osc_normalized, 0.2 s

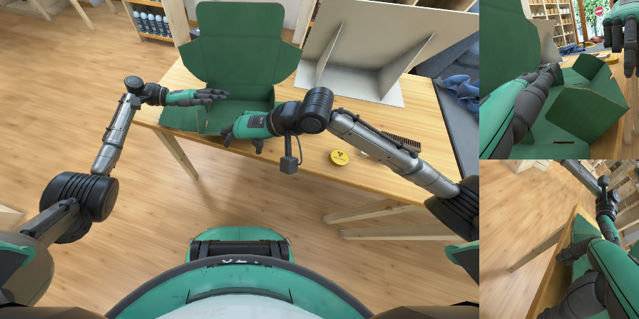R 407 -13 66, 13 7 -99, 27 96 10, 79, tips 15 3 127, 24 95 127, 6 98 126, -10 40 63, -21 39 57. L 542 112 28, -30 -59 -75, -35 80 -49, 28, tips 55 -104 74, 26 -142 100, 4 -153 102, -17 -145 97, -41 -124 83. Base. Head 0 50. Camera 170 -1 458, 45 0 -90, 0 -100 0

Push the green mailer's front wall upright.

[0.129, 0.020, -0.032, 0.000, 0.000, 0.000, -0.91, 0.002, -0.083, -0.017, 0.000, 0.039, -0.007, 0.000, 0.022, 0.000, 0.000, -0.001, 0.016, -0.002, 0.001, 0.015, 0.000, 0.000, 0.000, 0.000, 0.000, 0.000, 0.42, 0.000, 0.000, 0.000, 0.000, 0.000, 0.000, 0.000, 0.000, 0.000, 0.000, 0.000, 0.000, 0.000, 0.000, 0.000, 0.000, 0.000, 0.000, 0.000, 0.000]
